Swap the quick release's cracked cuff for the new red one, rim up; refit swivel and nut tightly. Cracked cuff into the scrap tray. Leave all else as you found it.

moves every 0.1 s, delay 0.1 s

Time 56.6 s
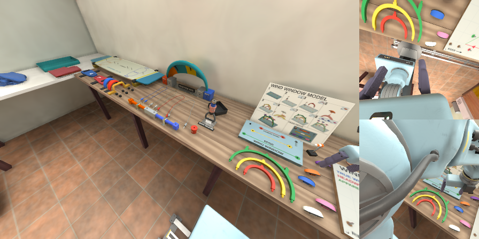C544 R632594289499600508599503484072e567521240

hold
B500504500
B500514500
B500528500
B500542500
B500551500
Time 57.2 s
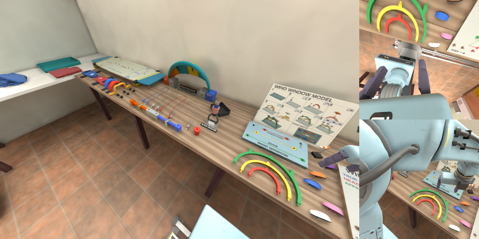C544 R632594289498600508599503484072e569521239

B500555500
B500557500
B500554500
B500548500
B500538500
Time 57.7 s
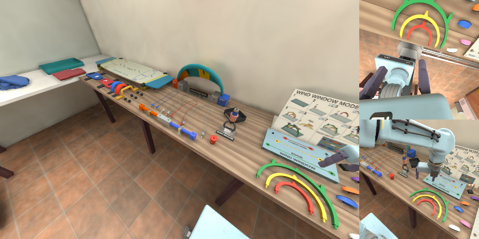C544 R632593289499600508599503484072e568521240

B500525500
hold
hold
hold
hold
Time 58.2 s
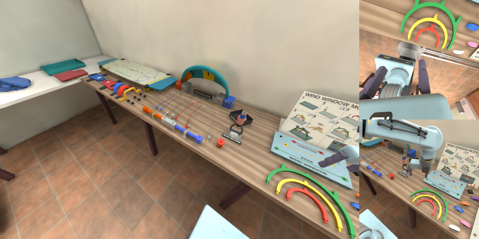C544 R632594289499600508599503484072e567521241

hold
hold
R498500505500500500472
R495500512500501500500
R491500523499502500500
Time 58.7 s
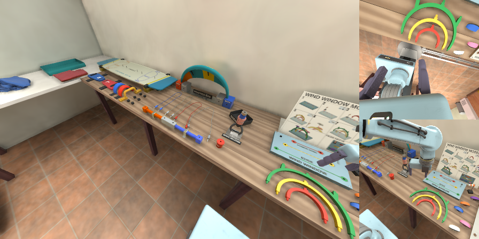C544 R631594291499600508599503484070e567521241

R488499533499502500500
R485499541499502500500
R483499543499503500500
R483500545499503500500
R483500546499503500500
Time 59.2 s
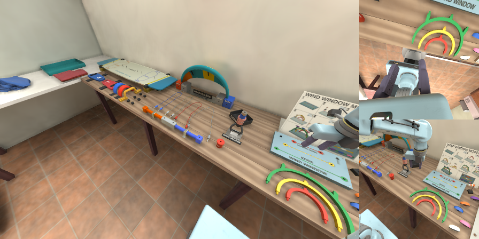C544 R623593311499600506598502479044e568523250

R482499547499503500500
R483499545499503500500
R483499545499502500500
R483500546499502500500
R482500546499503500500
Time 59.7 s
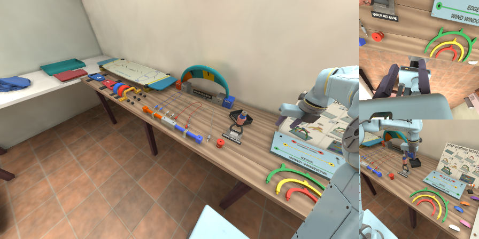C544 R613593336499600504597502474044e568529266

R483500545499503499500
R483500545499503499500
R483500546500503500500
R483502546500503500500
R484504545499503500500
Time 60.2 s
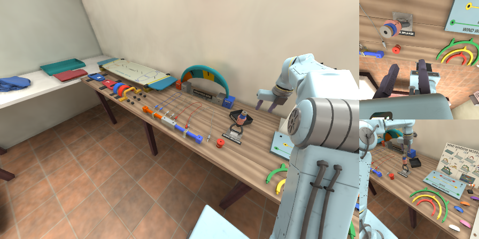C544 R604593362500600502595501468044e567541285

R485509540499503500500
R488513533499503500500
R492514520
R498513508500501500500
R500506501
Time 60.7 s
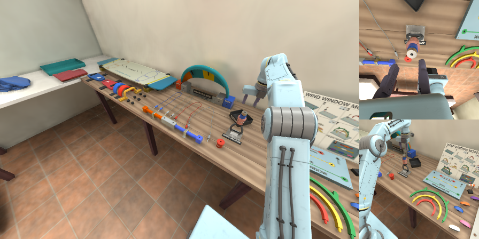C544 R597599378500600500593500464044e569558302

R500502500
hold
hold
hold
hold
hold
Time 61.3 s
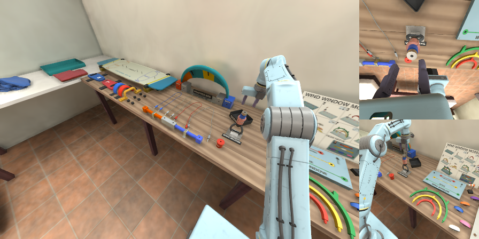C544 R597600378500600500593500464044e568558302

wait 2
R499505499
R497512497
R495519495
R495523494500501499500
R496523496
